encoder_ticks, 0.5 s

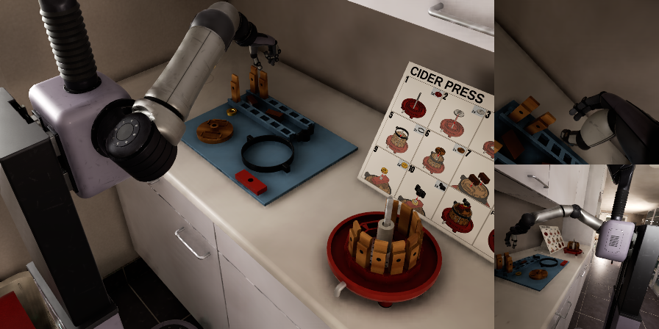R joints 118 -17 43 59 -81 -51 84, 612 146 148, 10 -2 -100, 99 -11 10, 25, tips 12 20 104, 20 59 105, 6 58 105, -9 34 55. Torso joints 841. Base. Camera -233 -891 868, 46 63 -63, 78 -63 -7
3387,1855,2541,2722,1121,1465,2999,25,12,20,104,20,59,105,6,58,105,-9,34,55,841,0,0,2048

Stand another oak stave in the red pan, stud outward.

3319,1830,2548,2651,1093,1502,2941,25,12,20,104,20,59,106,6,58,105,-9,34,55,841,0,0,2048
